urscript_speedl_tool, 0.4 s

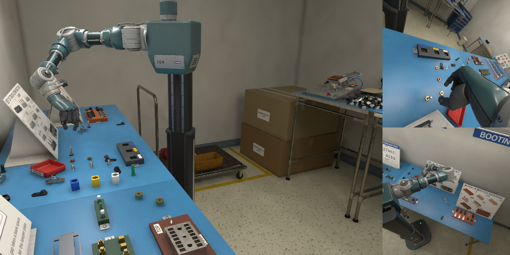R -500 362 1137, -1 100 -6, 95 -1 -31, 16, tips 15 24 125, 15 69 126, 6 43 74, -10 40 66, -21 39 59. Base. Camera 1389, 0 30 95, 100 -1 0

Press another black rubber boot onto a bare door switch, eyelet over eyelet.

speedl(in_tool([-0.249, 0.122, 0.045, 0.04, 0.06, 0.79]), a=5)
rq_move(210)
set_thumb([0.000, 0.000, 0.000])
set_index([0.000, 0.000, 0.000])
set_middle([0.000, 0.000, 0.000])
set_ring([0.000, 0.000, 0.000])
set_little([0.000, 0.000, 0.000])
set_base([0.000, 0.000, 0.000])
